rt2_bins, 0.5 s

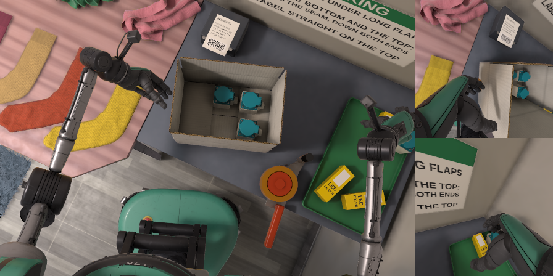R 479 -575 192, 29 1 -96, 37 -93 10, 79, tips 15 0 124, 21 93 125, 4 94 125, -12 94 121, -27 92 108. L 492 11 175, -57 -73 -38, -53 -3 85, 80, tips 15 1 125, 21 -94 125, 4 -94 125, -13 -95 122, -27 -96 107. Base. Camera 269 -131 1199, 12 2 -99, 8 -100 -1

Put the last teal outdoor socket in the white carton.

0 118 78 99 142 126 57 46 128 128 128 128 128 128 128 128 128 128 128 128 128 128 128 128 128 128 128 128 128 42 128 128 128 128 128 128 128 128 128 128 128 128 128 128 128 128 128 128
